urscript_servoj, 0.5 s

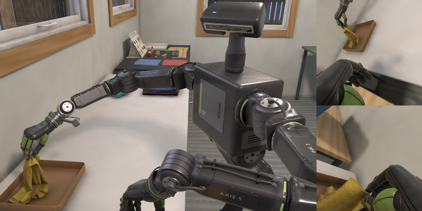R joints 77 44 -90 60 117 -20 -41, 707 -271 951, 39 12 -91, 76 51 40, 0, tips 19 47 122, 18 62 127, 3 50 124, -13 48 122, -27 51 109. L joints 77 74 -75 116 103 -60 -30, 416 243 1010, 4 2 -100, -39 92 0, 63, tips 15 -8 124, 21 -86 125, 4 -86 125, -13 -86 122, -28 -88 109. Torso joints 450. Base. Camera 580 765 1534, -33 -87 -38, -94 35 0
servoj([1.3488, 0.7671, -1.5749, 1.0513, 2.0338, -0.3428, -0.7172]) # right
rq_move(255) # right
set_thumb([0.019, 0.047, 0.122]) # right
set_index([0.018, 0.062, 0.127]) # right
set_middle([0.003, 0.050, 0.124]) # right
set_ring([-0.013, 0.048, 0.122]) # right
set_little([-0.027, 0.051, 0.109]) # right
servoj([1.3480, 1.2912, -1.3151, 2.0186, 1.8018, -1.0418, -0.5316]) # left
rq_move(88) # left
set_thumb([0.015, -0.008, 0.124]) # left
set_index([0.021, -0.086, 0.125]) # left
set_middle([0.004, -0.086, 0.125]) # left
set_ring([-0.013, -0.086, 0.122]) # left
set_little([-0.028, -0.088, 0.109]) # left
set_torso([0.450])
set_base([0.000, 0.000, 0.0000])

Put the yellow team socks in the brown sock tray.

servoj([1.3198, 0.8161, -1.6053, 1.1013, 1.9982, -0.3560, -0.6928]) # right
set_thumb([0.020, 0.073, 0.107]) # right
set_index([0.020, 0.036, 0.116]) # right
set_middle([0.004, 0.043, 0.120]) # right
set_index([0.021, -0.085, 0.125]) # left
